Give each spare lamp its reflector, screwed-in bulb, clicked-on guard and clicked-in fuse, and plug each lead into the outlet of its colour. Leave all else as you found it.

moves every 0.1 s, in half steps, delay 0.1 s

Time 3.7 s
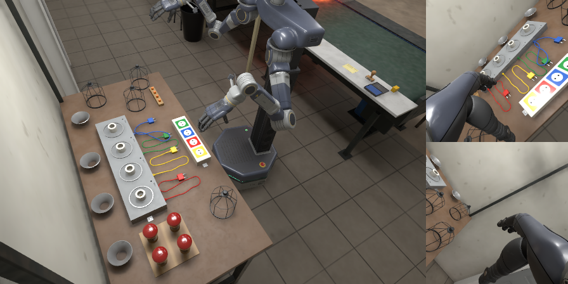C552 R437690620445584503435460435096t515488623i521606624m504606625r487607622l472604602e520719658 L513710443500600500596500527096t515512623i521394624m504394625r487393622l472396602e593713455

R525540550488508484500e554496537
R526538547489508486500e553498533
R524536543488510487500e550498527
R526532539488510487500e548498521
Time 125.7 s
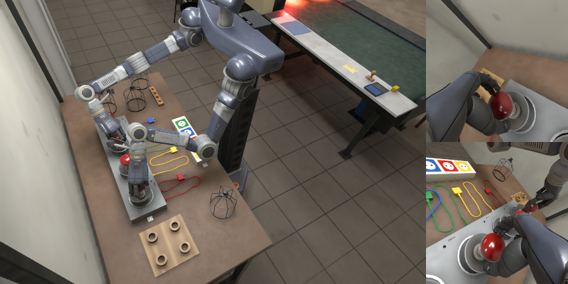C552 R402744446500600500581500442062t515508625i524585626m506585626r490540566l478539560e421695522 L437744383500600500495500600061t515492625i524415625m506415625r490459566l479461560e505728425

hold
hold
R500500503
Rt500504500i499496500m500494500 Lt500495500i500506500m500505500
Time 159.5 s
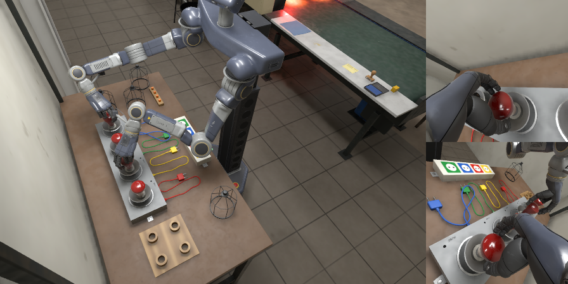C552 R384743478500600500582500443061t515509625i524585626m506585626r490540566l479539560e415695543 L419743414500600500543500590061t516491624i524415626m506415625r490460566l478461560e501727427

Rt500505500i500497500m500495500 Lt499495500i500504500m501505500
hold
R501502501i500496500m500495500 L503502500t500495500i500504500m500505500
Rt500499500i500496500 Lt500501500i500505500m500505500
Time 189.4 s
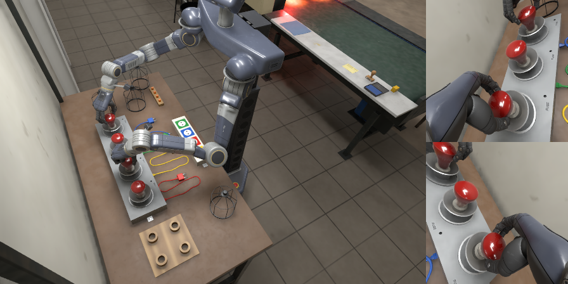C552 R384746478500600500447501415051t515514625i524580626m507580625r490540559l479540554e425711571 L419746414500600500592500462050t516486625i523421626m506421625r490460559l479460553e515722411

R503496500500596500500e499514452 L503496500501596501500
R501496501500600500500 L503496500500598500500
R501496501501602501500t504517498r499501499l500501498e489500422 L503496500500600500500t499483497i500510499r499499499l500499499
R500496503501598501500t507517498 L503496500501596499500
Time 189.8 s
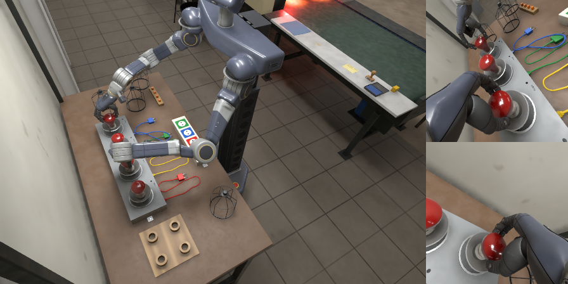C552 R384746478501600500404500472051t511514624i525579626m507580625r491541557l479541552e426716562 L419746414500600499543500410050t517486625i523421626m506421625r490459557l479459552e503710406

R501496504501568501500 L504494502501566499500
R503496503500528500500t511518498m499490498r500501499 L504494502500528500500t495484497r500499499
hold
Rt513518497i497491498m499492498r500501499 Lt492484497r500499499
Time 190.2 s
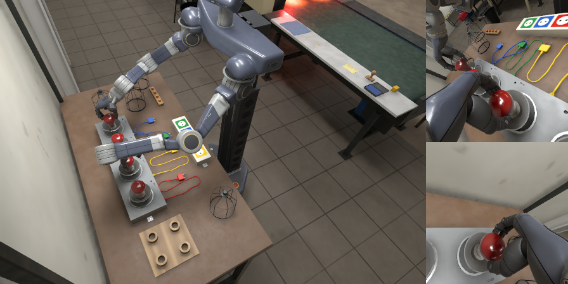C552 R384746478500600500401500511049t510514624i525579626m507578625r490542556l478541551e426715550 L419746414499600500506500400050t519486624i524420626m506422625r490458556l478458551e490699409

Rt511516498i497492499m499494499 L506494500t493486498i500509499m500508498
Rt505506500i499497500m500497500 Lt497494499i500504499m500503499
Rt500499500i501500500m501500500 Lt501500500i500499500m500499500
Rt500498500i501501500m501502500 Lt501502500i500498500m500498500
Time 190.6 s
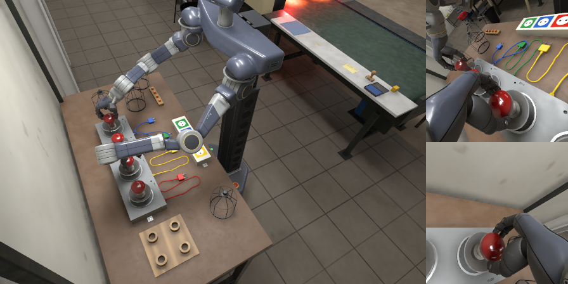C552 R384746478500600500401500510050t510514624i524580626m506578625r490543556l478541551e425715551 L419746414500600500506500400051t519486624i524420626m506421625r490457556l478458551e490699409

Rt500497500i500503500m500503500 Lt500503500i500497500m500498500
Rt500496500i500504500m500504500 Lt500504500i500497500m500497500
Rt502496500i499504500m500505500r500500503l500498502 Lt498504500i500497500m501496500r500500503l500501503
Rt504498500r500499504l500498505 Lt497502500i500499500m501496500r500501504
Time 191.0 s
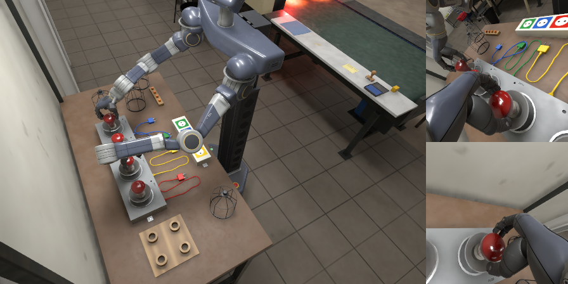C552 R384745478500600500401500511057t509510624i525583626m507582626r490543556l478541551e425715550 L419746414500600500506500400057t519489625i524416626m505418626r490457556l478458551e490699409

R501500501500498500500t504500500r500498507 L503498503500498500500t497501500m501498500r500502507l501502506
R501500501500468500500t503501500r500499504 L503500503500470500500t498500500
R501500501500428500500r500501503l501500502e501500565 L501500501499434499500m500501500r500500503l500500503e561548480
R503498503500406500500t501500500r500500502 L504498502500416500500t499500500r500500502l500500502
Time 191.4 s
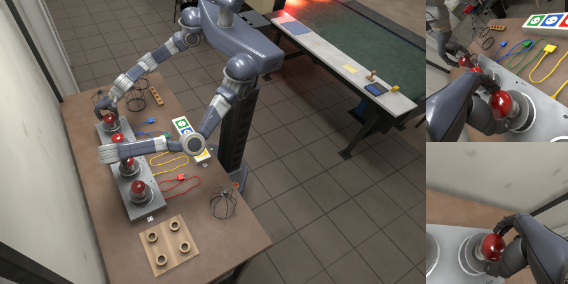C552 R384746478500600500400500501061t514508624i524585626m507585626r490541562l478539555e426716552 L419746414500600500515500401062t516491625i524415626m507414626r490459563l479461557e492701408

R503496503500402500500t501500500i499500500r500500502l500500502 L503496503501412501500r500500502
R503498503497402500500l500500502e503484561 L503498503500412500500
R501498501497402500500r500499501 L501500501500412500500r500500501l501500501
R500498503500404500500r500499501l501500502 L501500501500414500500
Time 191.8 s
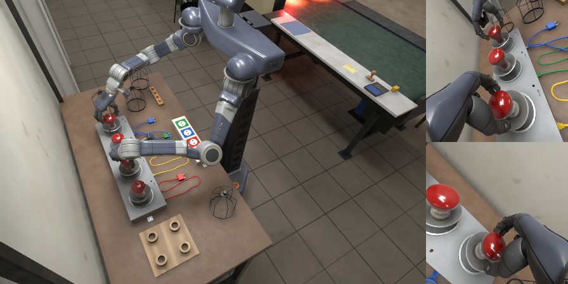C552 R385746478500600501431501428061t515509624i523585626m507585626r490541565l478539558e426714568 L420746414500600500578499437061t515491625i524415626m506415626r490459565l478461559e509714407

R499498501500406500500r500499501 L501498501500416500500
R500496500497434500500 L501496501501442501500e518520513
R501496499497472500500 L501498501501476501500
hold
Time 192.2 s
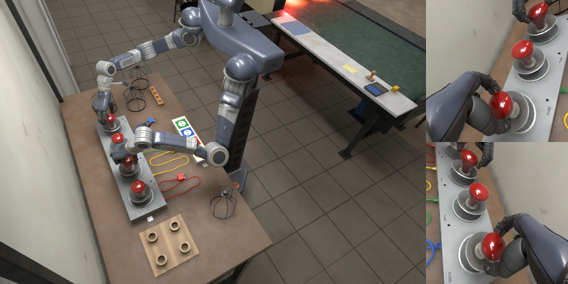C552 R384746478500600500480500402061t515509624i523585626m507585626r490540566l479539560e423708571 L419745414500600500598500482061t515491625i524415626m506415626r490459566l479461559e517723411

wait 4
R503498503 L503498503
hold
hold
R503498500t500502500i500499500m499498500 Lt500499500i500501500m500502500
Rt500505500i500496500m499495500 L501500501t500495500i500504500m500505500
R503500500t500505500m500495500 L501502501i500504500m500505500
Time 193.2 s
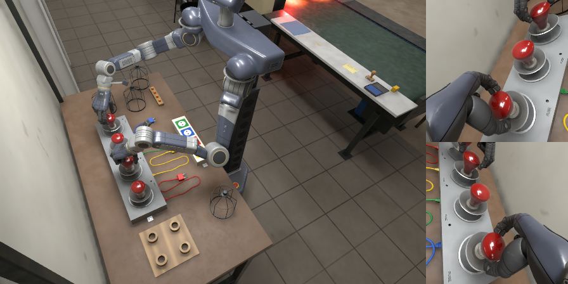C552 R384745478500600500481500402061t515509624i523585626m507585626r490540566l479539560e423708571 L420746415500600500599500483061t515491625i524415626m506416626r490459566l479461560e517723411

Rt500505500i500495500m500495500 Lt500495500i500505500m500506500
Rt500504500i500495500m500499500 L503500500t500501500i500505500m500502500
R501500501500528500500t500504500i500498500m500497499 L503500500500526500500i500505500m500500499
R503500503500566500500t501511499i500496499m500494498r500500498l500500498 L503500500499560499500t500495500i500502500m500503499
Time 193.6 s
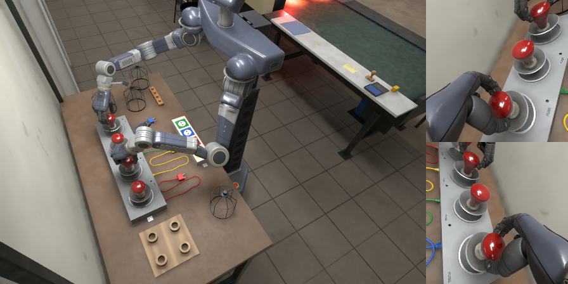C552 R384745478500600500481500402053t515513624i524581626m506581626r490540566l479539560e423708571 L420746415500600500599500483054t515489625i524420626m506420626r490459566l479461560e517723411

R503500503500588500500t502518498i499493499m500491498r500500497 L504498502500578500500t500487499i500505499m500507498r500500498l500500498
R501498501500594500500t504516498i499492499r500500497l501500497e505518479 L504498502500584500500t500481498i499509499m500510498r500500497
R503498500500596500500t508517498i498490499m499488498r500500497 L504498502500586500500t499484498l501500497
R506498497500598500500t512516498r500500497l501500497 L503496500500588500500t494483497i499510499m500510498r500500497
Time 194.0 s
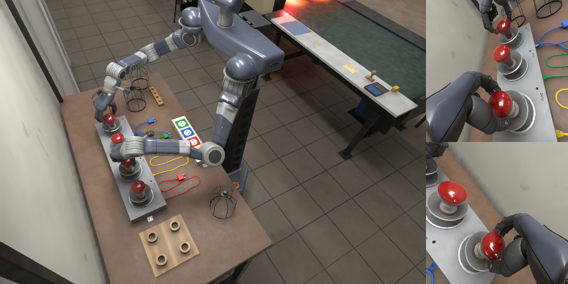C552 R384746478500600500430501429049t508516624i524581625m507580625r490540563l479539557e426713570 L420746415500600500577499436051t520487625i524420625m506421625r490459564l479461558e510716407

R503498500501600501500t513516498r500500497e491504423 L503496500501590501500t491483497m501510498r500500497l501500498
R507498496500600500500t516516498m500492498r500500497l500500498 L501498499501590501500t488484497i500508499l500500498
R507496490499578501500t518516498i498490499m500496499r500501497l500500498 L499496499500570503500t486484497r500500497l500500498
R502500496500486500500t511513499i499493500m500498500l500500498e500498508 L500500497500488500500t482484497l500500498
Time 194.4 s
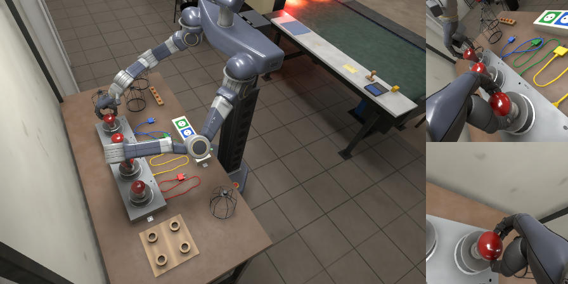C552 R383746480500600500400500495041t504519623i524579625m506573624r490540560l479539554e425715556 L420746415501600500521500402047t526485624i523424625m505422625r490459561l479461555e495703407

Rt512511499i500494499l500501498
Rt508512498r499501499 Li500504499r500499498l500499498
Rt505516497i501488498m500495499r499501499l500501499
Rt505516497i501488499l500501499
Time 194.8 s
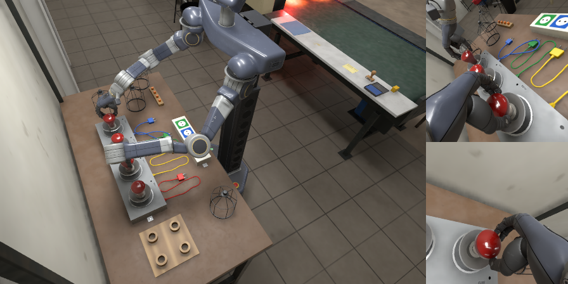C552 R384746481500600501401500490040t508520623i522579625m506571624r490541557l479540552e425715558 L421746415502600501526500404047t520485624i524425625m506421625r490459558l479460553e496704407

Rt505516497r500501499 Lm501511498r499499499l500499499
Rt504513498i501491499m500497499
Rt502505500i500497500m500499500
Rt500499500i500501500m500501500r500499501 Lt487485497i500504500r500499499l500499499
Rt501498500i500502500m500502500l500500501
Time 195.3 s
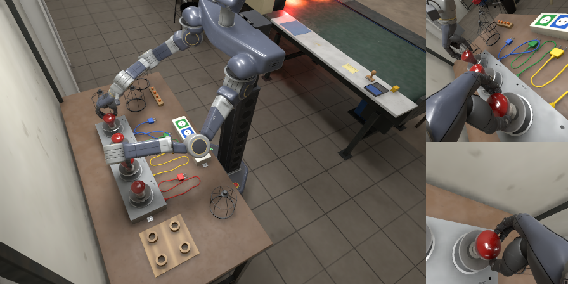C552 R383746481500600501400500490040t506519623i523578625m506570624r490542556l478541551e425715558 L421746415502600501527500404047t520485624i524424625m507421625r490458557l478459551e496704406

Rt502498500i500503500m500503500
Rt503497500i500504500m500504500 L496500496
Rt507491501i500508500m501513500r500500503l500500502
Rt510491501i501505500m501514500r500499504l501498505
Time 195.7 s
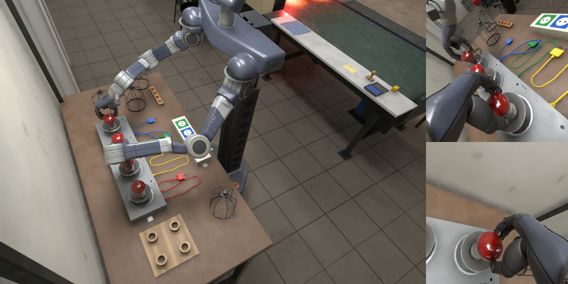C552 R383746480500600500401500489048t505515623i523582625m505574624r490541557l478541552e425715558 L421746415502600501527501404047t520484624i525424625m507421625r490457556l478458551e496704406

Rt509493501i501501500m501509501
Rt504498501m500502501r500500502l500500503
Rt501501500r500500502l500500502
R501498499r500500502
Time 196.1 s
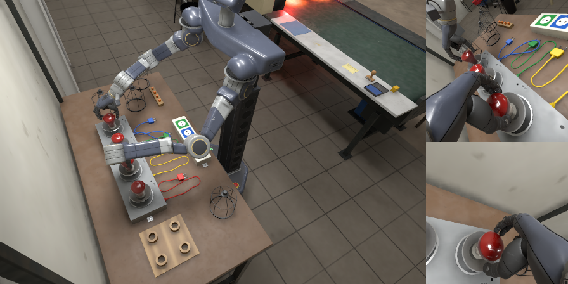C552 R384746479500600500401500489064t515507625i524586626m506586625r490540562l478540557e425715557 L421746415502600501527501404047t520484624i525424625m507420625r490457556l478458551e496704406

R503492494m500499500r500500502l501499502
R504472493r500500502
R504450493r500500502
R503446494r500500502
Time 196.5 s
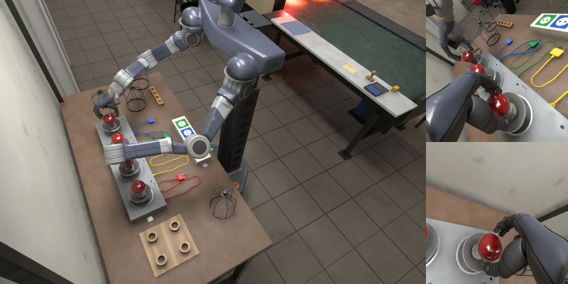C552 R384742478500600500401500489062t515508624i524586626m506586625r490540564l479539559e424714556 L421746415502600501527501404047t520484624i525424625m507420625r490457556l478458551e496704406

R503454497
R500472500
hold
hold
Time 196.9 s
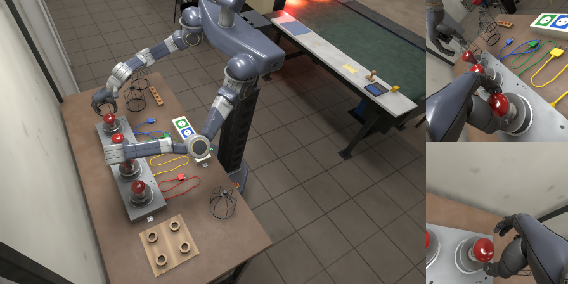C552 R385733478500600500401500489062t515508624i524586626m506585625r490540566l479539559e422710554 L421746415502600501527501404047t520484624i525424625m507420625r490457556l478458551e496704406

hold
hold
hold
R499500501
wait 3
L500500500500500500500
hold
R500500500
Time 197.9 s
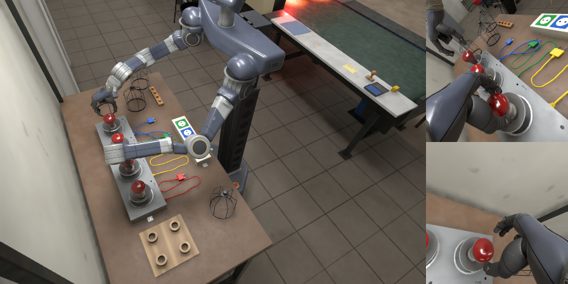C552 R384733478500600500401500489062t515508624i524586626m506585625r490540566l479539559e422710554 L421746415502600502527501404047t520484624i525424625m507420625r490457556l478458551e497704406

hold
R501500501 L501498501500500500500
hold
Li500502500m501512497
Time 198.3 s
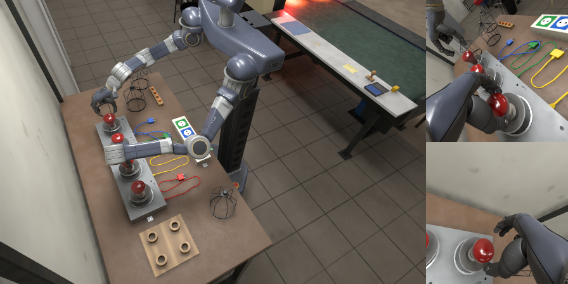C552 R384734478500600500401500489062t515508624i524586626m506585625r490540566l479539559e422710554 L422746415502600502527501404047t519484624i525425625m507420626r490457556l478458551e497705406

hold
L501498501500500500500
hold
hold
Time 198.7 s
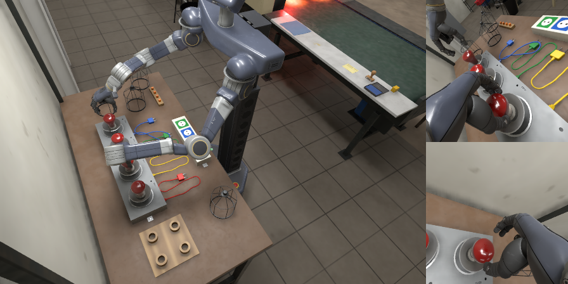C552 R384734478500600500401500489062t515508624i524586626m506585625r490540566l479539559e422710554 L422746415503600503528502404046t518484624i525425626m507420626r490457556l478458551e497705406

hold
R494498520499500501500t500503500i500498500m500497500 Lt492488498m500511498
R483500541t500512500i500489500m500489500 L499498501499502501500t496495499i500501500m500504499
R470500564500498503500t500513500i500488500m500488500 L494496500496504504500t500501500i500499500m500499500
R461502584500496503500t500511500i500488500m500488500e519510570 L487488498494504505500t500502500i500498500m500498500
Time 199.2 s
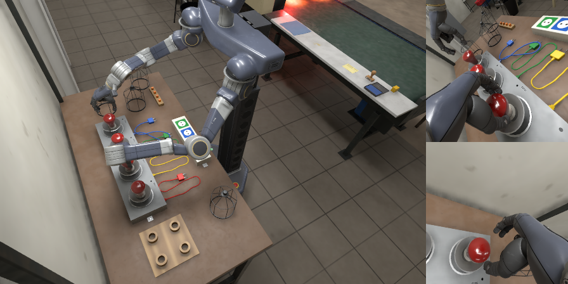C552 R383734481500600500401500489059t515510624i524584626m506584626r490540566l479539559e423711558 L422746415503600503528502404047t518484624i525425626m507420626r490457556l478458551e497705406

R455502595498494504500t500508500i500494500m500494500e525510579 L489462497t499503500i500497500m500497500
R453502599498494504500t500502500i500495500m500496500e529510574 L496436496497498503500t498503500i500497500m500496500
R456502599500494503500t500502500e532508569 L519436485501486501500t498505500i499492500m500495500r500500503l501502503
R458502598500494503500i500497499m500497499e532504560 L539450471506472503500t498504500i499493500m500498500r500501504l500501503
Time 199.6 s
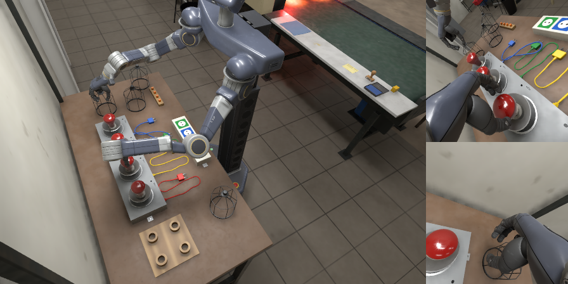C552 R372734502497600499401497485031t515524624i524570626m506570626r490540566l479539559e428714574 L420739414500600500527500404054t518488624i525421626m507416626r490457556l478458551e496701405

R456502596500496506500t500508499i500495499m500495499r500500498l500501499e534504553 L549466465506466503500t498502500r500502507l501502506
R458508589500496506500t500502500i500499500m500498500r499500500l500501500 L549478465507464502500t498500500i499499500m499501500l500501504
R471534560t500499500i500502500m500502500r500500501l500500501 L546484465508464503500r500500503l500500503
R488556528r500500501 L546486465507466504500r500500502l500500502
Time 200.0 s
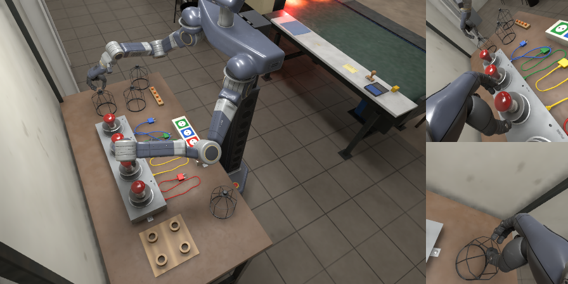C552 R362736523494600499402494481022t515528624i524566625m506566625r490540565l479539559e436715587 L429730408497600504549505413062t516492625i524415626m507414626r490459563l478460556e508706401

R497546508 L546484465504466504500r500500502
R501522501 L549484465504464504500
R503506500 L550482466505464506500r500500502l501500501
L549482467505466506500
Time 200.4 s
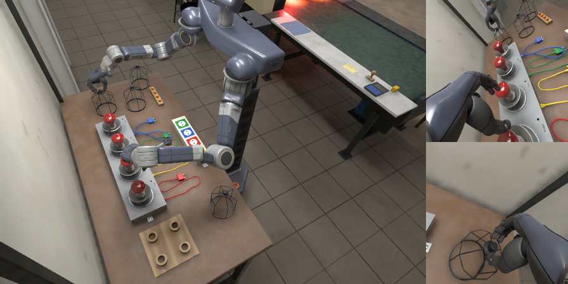C552 R360745526494600499402494481028t515525624i524568625m506569625r490540566l479539560e441719587 L438727400492599507570511429062t515492625i524414626m506415626r490459565l478460558e521713401

L548484466505466506500e549520508
L548484466504466504500l500501501
L549484467503466506500
L548484469504466507500
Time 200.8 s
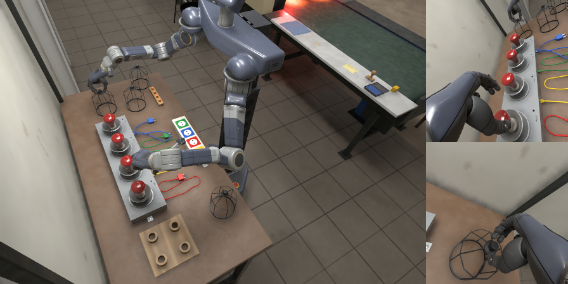C552 R360745526494600499402494481028t515525624i524568625m506569625r490540566l479539560e441719587 L448724393486599508584516448062t515492625i524414626m506415626r490459566l479460559e533718403

L546482467504466507500
L546482467503466506500
L549484467501464507500
L549484467501464507500
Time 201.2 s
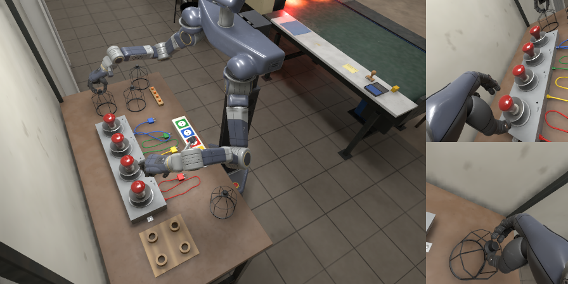C552 R360745526494600499402494481028t515525624i524568625m506569625r490540566l479539560e441719587 L457720385479598506594522473062t515492625i524414626m506415626r490459566l479461560e541723408

L548482469500466506500
L548482469500466506500
L548484469498466507500e525512521
L546484470498466507500
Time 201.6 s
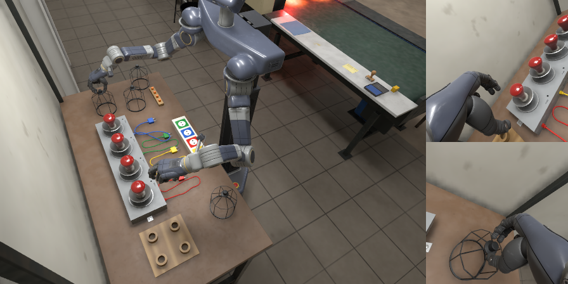C552 R360745526494600499402494481028t515525624i524568625m506569625r490540566l479539560e441719587 L469716377472596500596528502062t515492625i524414626m506415626r490459566l479461560e546727414

L542484471498468507500
L539486474500472506500
L532488478498476504500
L524492485498482504500
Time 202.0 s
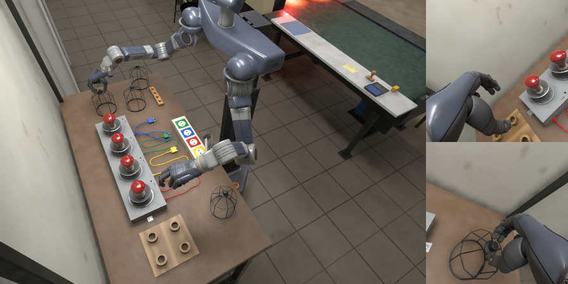C552 R360745526494600499402494481028t515525624i524568625m506569625r490540566l479539560e441719587 L478713370468595492591533525062t515492625i524414626m506415626r490459566l479461560e550730418

L514496492499490501500
hold
L501498501500500500500
hold
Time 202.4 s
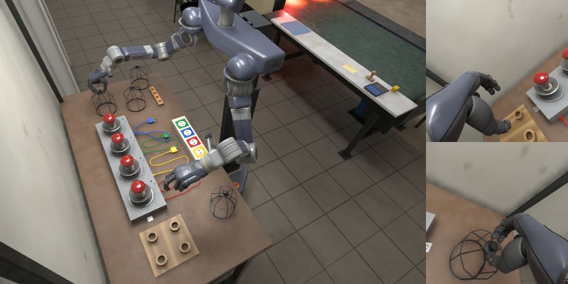C552 R360745526494600499402494481028t515525624i524568625m506569625r490540566l479539560e441719587 L481712367468594488588534533062t515492625i524414626m506415626r490459566l479461560e551731420

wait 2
R504498502
R506498500
R503498500
hold
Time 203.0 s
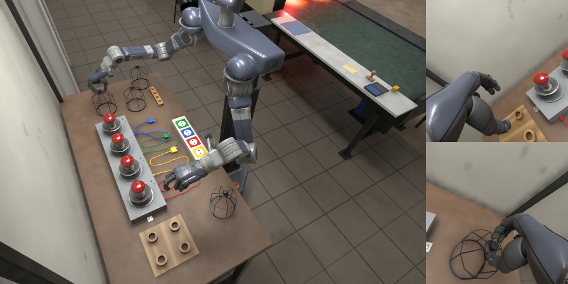C552 R360745526494600499402494481028t515525624i524568625m506569625r490540566l479539560e441719587 L481712367468594488588534533062t515492625i524414626m506415626r490459566l479461560e551731420

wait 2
R503498500t500505500i500497500m500496500
hold
Ri500497500m500496500
Rt500504500i500497500m500496500
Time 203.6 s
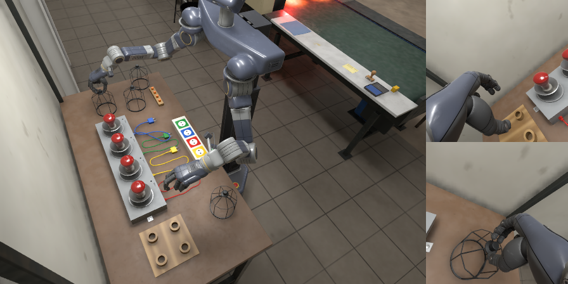C552 R361745526494600499402494481022t515529624i524566625m506566625r490540566l479539560e441719587 L481712367468594488588534533062t515492625i524414626m506415626r490459566l479461560e551731420

Ri500497500m500496500
R501498501t500503500i500497500m500496500
Rt500504500i500497500m500496500
Ri500497500m500496500
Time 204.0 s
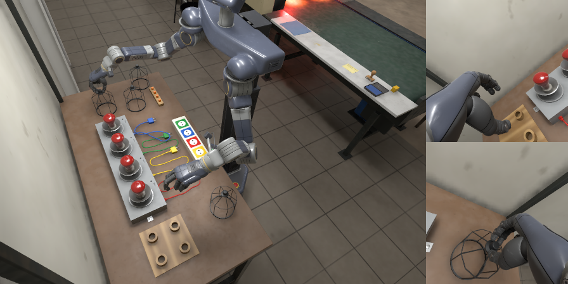C552 R361745526494600499402494481015t515532624i524563625m506561625r490540566l479539560e441719587 L481712367468594488588534533062t515492625i524414626m506415626r490459566l479461560e551731420

Rt500499500i500496500m500501500
Rm500501500
Rt500507499i499499500m500497499l500500499
Rt501513497i499498499m500494498r500500497l501500497
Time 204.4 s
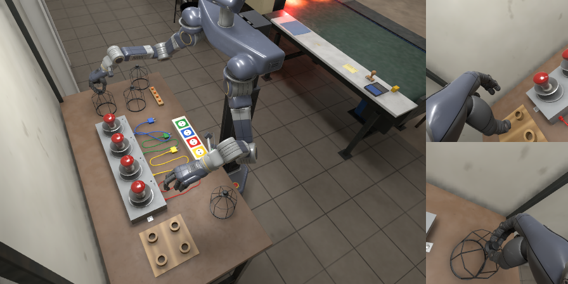C552 R360744526494600499402494481014t515531625i524560625m506561625r490540566l479539560e441719587 L481712367468594488588534533062t515492625i524414626m506415626r490459566l479461560e551731420

Rt501510497i500499499m500496498
Ri500497498m500496498r500500497l501501497
Rt500509497i499495498m500495498r500500497l501500497
Rt500510497m499494498r500500497l500500498
